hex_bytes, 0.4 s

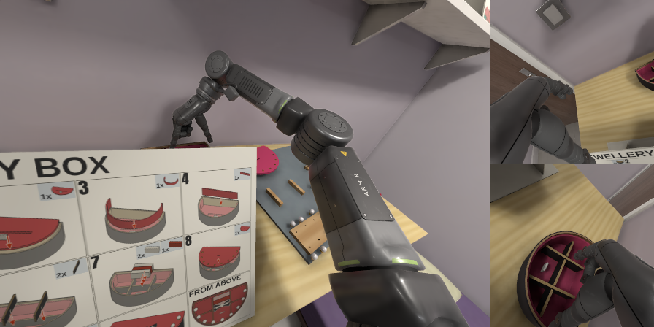R -112 280 440, 9 99 5, -87 10 -49, 72, tips 14 -12 123, 18 105 124, 5 44 76, -10 41 64, -21 39 58. L -281 -18 137, 0 100 0, 60 0 -80, 96, tips 15 12 123, 23 -106 124, 6 -106 125, -10 -40 67, -21 -39 60. Base. Head -38 22. Camera 387, 12 59 80, 98 -20 0

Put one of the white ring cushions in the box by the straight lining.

8767568188017D789F75A8058C181C7F074481B80E7F38038007F48168008008007FC7FD802800800800000800800800800800800800800800800800800800800800800800800800800
